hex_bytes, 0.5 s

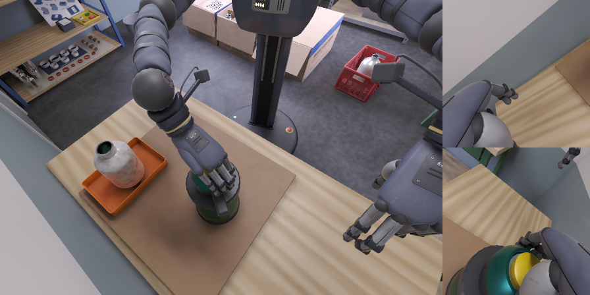R -46 459 236, 0 100 0, 75 0 -66, 92, tips 15 -8 124, 21 99 125, 4 100 125, -12 100 121, -28 99 105. L 211 358 103, 0 100 0, 60 0 80, 94, tips 15 8 124, 24 -101 125, 6 -101 125, -10 -40 66, -21 -39 60. Base. Camera 701, -5 84 54, 100 6 0

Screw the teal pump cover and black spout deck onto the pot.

7F88018D28008008003D5819A537D57F56D28107FE7967FC8007DD7FE8017F5804800800800800800800063800800800800800800800800800800800800800800800801800803
